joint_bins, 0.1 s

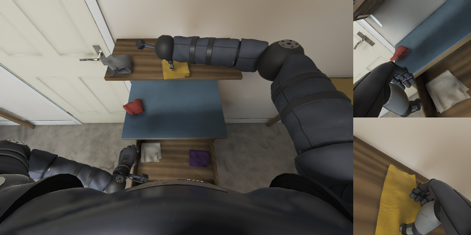R joints 83 9 -95 80 34 -84 94, 653 9 1161, 22 -6 -97, 94 -26 23, 58, tips 15 8 125, 21 81 126, 4 81 126, -13 81 121, -27 83 109. L joints 37 50 -124 114 -37 -79 125, 276 214 864, 21 0 -98, -98 0 -21, 34, tips 15 -22 124, 21 -72 126, 4 -71 125, -13 -72 122, -27 -74 109. Torso joints 909. Base. Head 0 62. Camera 115 0 1602, 47 0 -88, 0 -100 0

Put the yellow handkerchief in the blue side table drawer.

130 131 122 138 122 129 133 144 128 128 128 128 126 128 128 127 128 128 128 128 128 128 128 128 128 128 128 128 128 128 92 128 128 128 128 128 128 128 128 128 128 128 128 128 128 128 128 128 128 128 128 128
